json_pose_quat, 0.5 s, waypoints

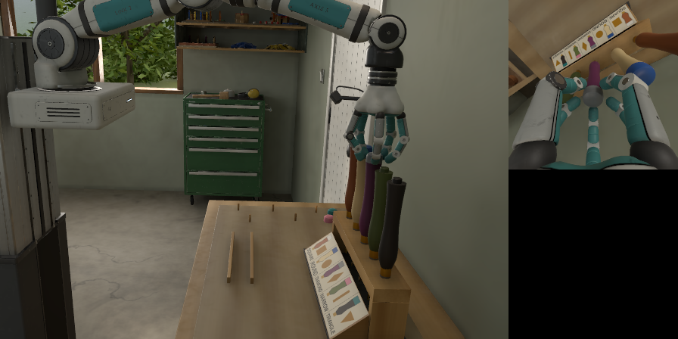R 772 -162 1195, 0 -4 -100, 100 10 -1, 45, tips 0 -30 146, 29 -9 146, 18 25 146, -18 25 146, -29 -9 147. Base. Camera 492 -1089 1418, 2 96 -27, 100 -1 3
{"arm": {"position": [0.772, -0.162, 1.195], "rotation": [0.011, 0.671, 0.741, -0.014], "gripper": 0.045, "thumb": [0.000, -0.030, 0.146], "index": [0.029, -0.009, 0.146], "middle": [0.018, 0.025, 0.146], "ring": [-0.018, 0.025, 0.146], "little": [-0.029, -0.009, 0.147]}, "base": [0.000, 0.000, 0.000]}

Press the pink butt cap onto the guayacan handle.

{"arm": {"position": [0.772, -0.162, 1.252], "middle": [0.017, 0.025, 0.147], "little": [-0.029, -0.009, 0.146]}}
